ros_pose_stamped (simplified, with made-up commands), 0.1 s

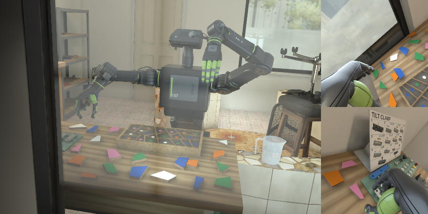R 615 -339 142, 18 11 -98, 52 -85 0, 24, tips 15 17 124, 16 69 124, 6 43 74, -10 40 65, -21 39 59. L 490 156 335, 0 0 -100, -100 0 0, 96, tips 15 12 123, 21 -106 124, 4 -106 125, -13 -107 122, -28 -104 102. Base. Camera 1760 270 559, -93 -23 -28, -25 97 5
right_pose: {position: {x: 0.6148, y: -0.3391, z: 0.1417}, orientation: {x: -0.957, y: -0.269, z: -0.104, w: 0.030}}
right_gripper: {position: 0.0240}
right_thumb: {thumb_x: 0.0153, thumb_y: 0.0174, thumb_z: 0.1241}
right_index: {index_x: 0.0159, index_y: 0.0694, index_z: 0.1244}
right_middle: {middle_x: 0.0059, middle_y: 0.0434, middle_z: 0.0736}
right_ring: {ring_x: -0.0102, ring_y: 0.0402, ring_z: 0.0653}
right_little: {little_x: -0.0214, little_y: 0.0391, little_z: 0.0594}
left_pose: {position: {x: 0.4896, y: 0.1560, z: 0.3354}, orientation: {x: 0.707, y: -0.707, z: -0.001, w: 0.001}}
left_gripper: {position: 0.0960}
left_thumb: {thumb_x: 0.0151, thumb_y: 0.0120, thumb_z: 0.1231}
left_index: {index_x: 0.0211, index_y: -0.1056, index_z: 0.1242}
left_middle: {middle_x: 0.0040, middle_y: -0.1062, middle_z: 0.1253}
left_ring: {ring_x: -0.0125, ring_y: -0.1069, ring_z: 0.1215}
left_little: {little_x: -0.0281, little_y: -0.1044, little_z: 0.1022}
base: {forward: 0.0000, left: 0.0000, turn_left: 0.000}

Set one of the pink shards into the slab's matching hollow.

right_pose: {position: {x: 0.6464, y: -0.3467, z: 0.0964}, orientation: {x: -0.982, y: -0.137, z: -0.126, w: 0.017}}
right_gripper: {position: 0.0222}
right_thumb: {thumb_x: 0.0153, thumb_y: 0.0204, thumb_z: 0.1240}
right_index: {index_x: 0.0149, index_y: 0.0694, index_z: 0.1244}
right_middle: {middle_x: 0.0059, middle_y: 0.0434, middle_z: 0.0750}
right_ring: {ring_x: -0.0102, ring_y: 0.0400, ring_z: 0.0667}
right_little: {little_x: -0.0203, little_y: 0.0391, little_z: 0.0597}
left_pose: {position: {x: 0.4895, y: 0.1560, z: 0.3354}, orientation: {x: 0.707, y: -0.707, z: 0.000, w: 0.001}}
